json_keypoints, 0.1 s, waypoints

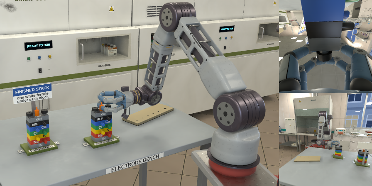R 687 -372 170, 94 33 1, -33 94 -1, 10, tips 18 -13 130, 18 12 130, -18 5 129, -18 -5 129. Base. Camera 900 1036 699, -24 -91 -32, -97 25 3
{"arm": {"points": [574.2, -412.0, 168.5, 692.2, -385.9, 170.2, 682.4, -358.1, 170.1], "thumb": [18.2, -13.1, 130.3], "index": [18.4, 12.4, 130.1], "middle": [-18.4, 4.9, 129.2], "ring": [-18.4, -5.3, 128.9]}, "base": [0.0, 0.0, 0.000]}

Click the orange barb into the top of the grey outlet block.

{"arm": {"points": [574.2, -412.1, 160.3, 690.7, -381.6, 160.8, 684.0, -362.7, 160.8], "thumb": [18.4, 4.8, 117.9], "index": [18.4, -14.1, 111.7], "middle": [-18.4, -18.3, 110.2], "ring": [-18.4, 17.8, 110.9]}, "base": [0.0, 0.0, 0.001]}
